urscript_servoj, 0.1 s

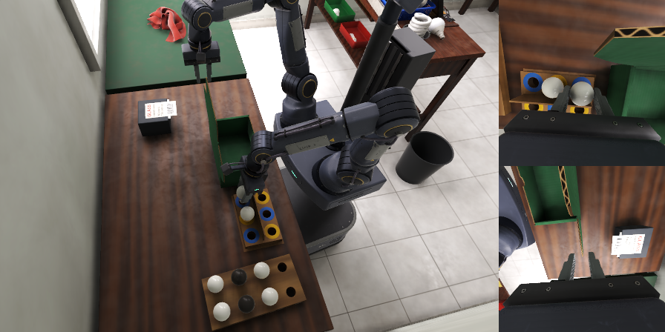R joints -11 12 4 78 -20 95 -66, 434 -225 240, -1 0 -100, 99 -17 -1, 25. L joints -38 15 -23 109 -19 51 16, 434 148 87, 21 -3 -98, -16 -99 -1, 44. Torso joints 353. Camera 636 579 944, -25 -50 -83, -92 38 5
servoj([-0.1890, 0.2177, 0.0726, 1.3624, -0.3523, 1.6547, -1.1496]) # right
rq_move(197) # right
servoj([-0.6602, 0.2689, -0.4061, 1.9102, -0.3338, 0.8871, 0.2781]) # left
rq_move(154) # left
set_torso([0.353])

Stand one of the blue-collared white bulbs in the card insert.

servoj([-0.6450, 0.2901, -0.4090, 1.9370, -0.3349, 0.8354, 0.2768]) # left
rq_move(158) # left
